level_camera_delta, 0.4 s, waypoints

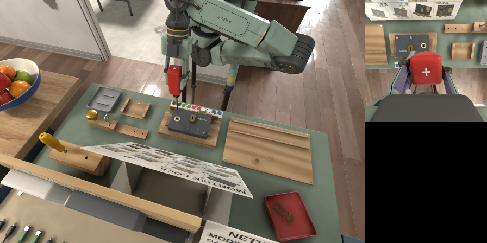R -34 472 473, -8 95 -29, -95 1 30, 42. Base. Camera 687, -2 84 54, 100 2 0

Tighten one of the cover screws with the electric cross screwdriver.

R499505499501502499487 B500500500
